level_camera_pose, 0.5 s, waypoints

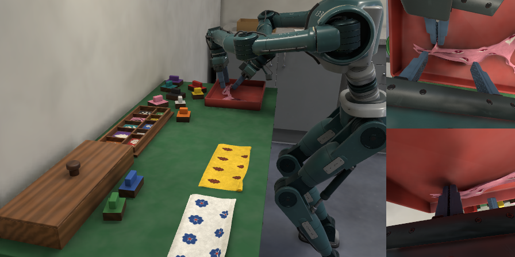R 187 468 1558, -60 79 13, -22 -1 -98, 2. L 140 445 1539, 22 97 -6, -27 0 -96, 81. Base. Camera 490, 0 40 92, 100 0 0
R547617640440579513478499402002 L535611635522597494473500404081 B500500500

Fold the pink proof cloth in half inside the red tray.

R547617640439578514477499403000 L536612635521598495473501404081
